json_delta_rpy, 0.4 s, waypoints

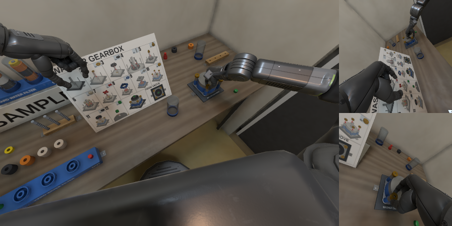R 448 -293 89, 0 0 -100, 100 3 0, 7, tips 12 33 124, 15 64 125, 7 45 63, -10 42 56, -22 42 51. L 378 187 303, 0 0 -100, -59 81 0, 21, tips 15 -21 125, 15 -72 126, 6 -43 74, -10 -40 66, -21 -39 60. Base. Head -12 59. Camera 70 -15 567, 48 -11 -87, -21 -98 1

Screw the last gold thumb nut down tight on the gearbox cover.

{"right": {"position": {"x": 0.2, "y": -1.3, "z": 0.1}, "rotation": {"roll": -0.1, "pitch": 0.0, "yaw": -0.5}, "grip": 0.09, "thumb": {"thumb_x": -1.3, "thumb_y": -1.3, "thumb_z": 0.2}, "index": {"index_x": 0.7, "index_y": 2.3, "index_z": 0.2}, "middle": {"middle_x": 0.0, "middle_y": 0.1, "middle_z": 0.0}, "ring": {"ring_x": -0.1, "ring_y": 0.3, "ring_z": -0.1}, "little": {"little_x": 0.4, "little_y": 0.0, "little_z": -0.1}}, "left": {"position": {"x": 0.0, "y": 0.5, "z": 0.0}, "thumb": {"thumb_x": 0.2, "thumb_y": 0.2, "thumb_z": 0.0}, "index": {"index_x": -0.2, "index_y": 0.2, "index_z": -0.1}, "middle": {"middle_x": -0.1, "middle_y": -0.1, "middle_z": 0.2}, "little": {"little_x": 0.2, "little_y": 0.0, "little_z": 0.5}}}
